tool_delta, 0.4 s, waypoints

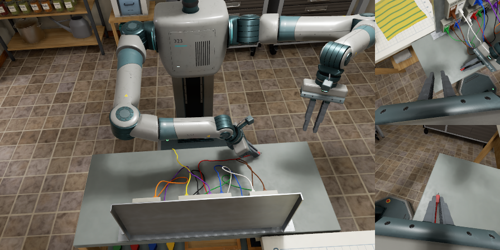R 231 983 660, 56 82 11, 19 0 -98, 11. L 389 775 619, -10 95 -29, -95 0 30, 22. Base. Camera 1002, -4 77 64, 100 5 0

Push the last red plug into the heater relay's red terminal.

R509501430494500508489 B500500500
